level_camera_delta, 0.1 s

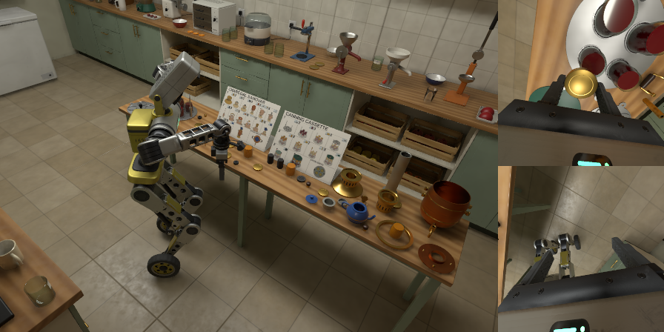R -78 895 1081, 0 100 0, 6 0 -100, 110. L -475 1078 2164, 0 100 0, -46 0 -89, 57. Base. Camera 1195, 3 63 78, 100 -5 0

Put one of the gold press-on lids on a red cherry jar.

L504503492500500500490 B500500500
